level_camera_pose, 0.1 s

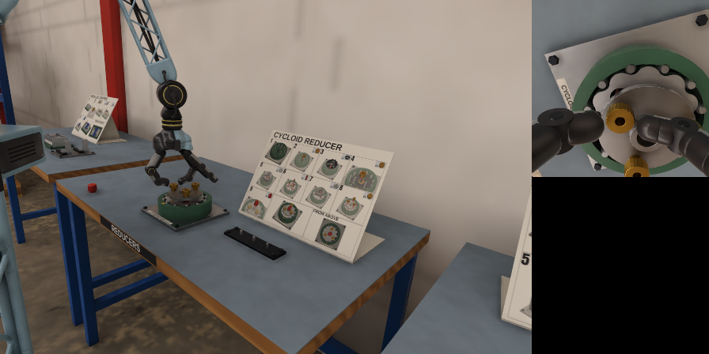R -275 337 993, 0 100 0, 87 0 49, 26, tips 0 -26 158, 30 122 159, 0 24 160, -30 125 157. Camera 432, 2 29 96, 100 -5 0
R431584498500600500587500549026t500500500i500500500m500500500r500500500

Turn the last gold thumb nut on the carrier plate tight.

R431584498500600500553500585026i500503497r500499500
